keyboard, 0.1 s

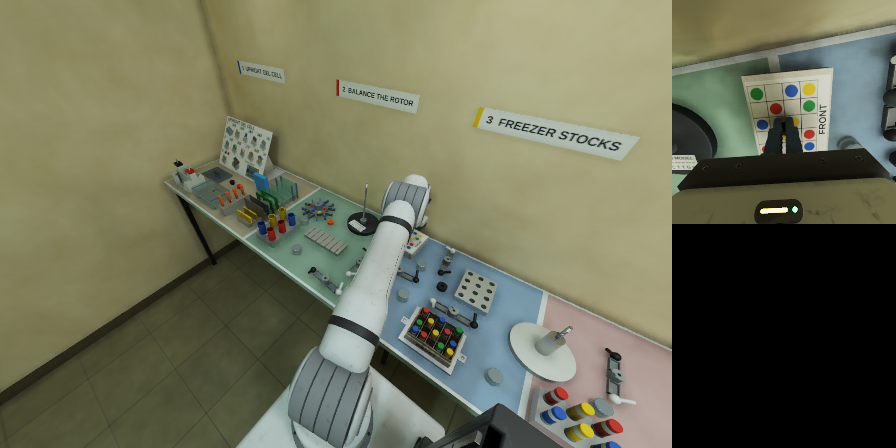R 306 751 765, 0 100 0, 73 0 -69, 4. Base. Camera 1581, 0 67 74, 100 0 0

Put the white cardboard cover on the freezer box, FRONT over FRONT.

> r6 x4
